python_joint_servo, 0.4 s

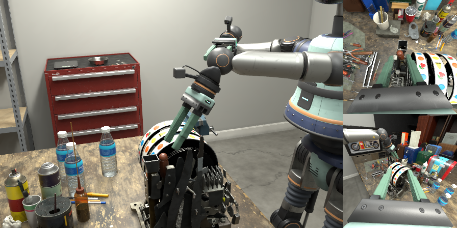R joints 75 54 -53 127 -118 43 33, 480 -54 1295, 65 73 -20, 75 -67 -1, 44. L joints 105 24 -105 42 -90 63 30, 725 280 1169, 57 7 -82, 15 -99 2, 37. Torso joints 432. Camera 941 1044 1540, -25 -90 -35, -96 28 -2
right.servo_j([1.301, 0.940, -0.932, 2.220, -2.056, 0.749, 0.580])
right.gripper.move(0.044)
left.servo_j([1.835, 0.411, -1.826, 0.742, -1.575, 1.099, 0.529])
left.gripper.move(0.037)
torso.move(0.432)

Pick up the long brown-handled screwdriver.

right.servo_j([1.300, 0.940, -0.932, 2.219, -2.056, 0.749, 0.579])
left.servo_j([1.824, 0.400, -1.824, 0.718, -1.574, 1.091, 0.518])
left.gripper.move(0.032)
